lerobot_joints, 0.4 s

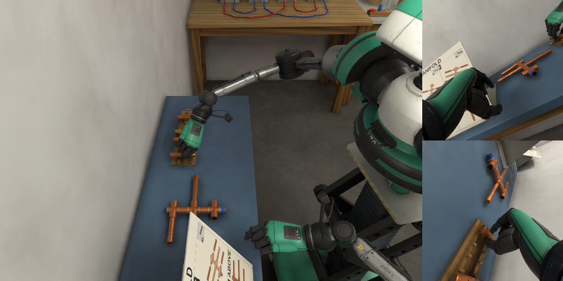R joints 47 59 -52 84 95 -43 -84, 581 -297 39, 49 -11 -86, 19 98 -2, 4, tips 15 32 124, 16 58 125, 6 44 71, -10 40 63, -21 39 57. L joints 11 57 -52 136 -28 -51 80, 414 94 75, 51 -21 -83, -83 15 -54, 29, tips 15 -16 124, 15 -76 126, 6 -44 74, -10 -40 66, -21 -39 60. Torso joints 285. Base. Camera 570 479 837, -8 -72 -69, -99 15 -3
{"right_j1.pos": 46.7, "right_j2.pos": 58.7, "right_j3.pos": -52.1, "right_j4.pos": 84.0, "right_j5.pos": 94.9, "right_j6.pos": -43.2, "right_j7.pos": -84.4, "right_grip.pos": 4, "right_thumb_x.pos": 15.5, "right_thumb_y.pos": 32.2, "right_thumb_z.pos": 124.2, "right_index_x.pos": 15.9, "right_index_y.pos": 57.8, "right_index_z.pos": 125.1, "right_middle_x.pos": 6.0, "right_middle_y.pos": 43.7, "right_middle_z.pos": 70.9, "right_ring_x.pos": -10.1, "right_ring_y.pos": 40.2, "right_ring_z.pos": 62.5, "right_little_x.pos": -20.8, "right_little_y.pos": 39.1, "right_little_z.pos": 56.5, "left_j1.pos": 11.5, "left_j2.pos": 56.6, "left_j3.pos": -52.1, "left_j4.pos": 135.6, "left_j5.pos": -28.1, "left_j6.pos": -50.9, "left_j7.pos": 80.1, "left_grip.pos": 30, "left_thumb_x.pos": 14.8, "left_thumb_y.pos": -16.4, "left_thumb_z.pos": 124.4, "left_index_x.pos": 15.4, "left_index_y.pos": -76.4, "left_index_z.pos": 125.7, "left_middle_x.pos": 6.3, "left_middle_y.pos": -43.6, "left_middle_z.pos": 74.3, "left_ring_x.pos": -9.9, "left_ring_y.pos": -40.4, "left_ring_z.pos": 66.4, "left_little_x.pos": -21.4, "left_little_y.pos": -39.4, "left_little_z.pos": 59.8, "t1.pos": 285.5, "forward.pos": 0.0, "left.pos": 0.0, "turn_left.pos": 0.0}

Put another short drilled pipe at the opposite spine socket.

{"right_j1.pos": 50.3, "right_j2.pos": 59.1, "right_j3.pos": -55.8, "right_j4.pos": 93.4, "right_j5.pos": 69.7, "right_j6.pos": -40.2, "right_j7.pos": -46.7, "right_grip.pos": 0, "right_thumb_x.pos": 17.2, "right_thumb_y.pos": 46.3, "right_thumb_z.pos": 119.1, "right_index_x.pos": 17.9, "right_index_y.pos": 45.1, "right_index_z.pos": 120.6, "right_middle_x.pos": 6.0, "right_middle_y.pos": 43.8, "right_middle_z.pos": 67.0, "right_ring_x.pos": -10.1, "right_ring_y.pos": 40.7, "right_ring_z.pos": 58.5, "right_little_x.pos": -20.6, "right_little_y.pos": 39.3, "right_little_z.pos": 53.1, "left_j1.pos": 11.5, "left_j2.pos": 56.7, "left_j3.pos": -52.1, "left_j4.pos": 135.6, "left_j5.pos": -28.1, "left_j6.pos": -50.9, "left_j7.pos": 80.1, "left_grip.pos": 30, "left_thumb_x.pos": 14.9, "left_thumb_y.pos": -17.0, "left_thumb_z.pos": 124.4, "left_index_x.pos": 15.4, "left_index_y.pos": -76.6, "left_index_z.pos": 125.7, "left_middle_x.pos": 6.3, "left_middle_y.pos": -43.6, "left_middle_z.pos": 74.3, "left_ring_x.pos": -9.9, "left_ring_y.pos": -40.4, "left_ring_z.pos": 66.4, "left_little_x.pos": -21.2, "left_little_y.pos": -39.5, "left_little_z.pos": 59.8, "t1.pos": 285.5, "forward.pos": 0.0, "left.pos": 0.0, "turn_left.pos": 0.0}
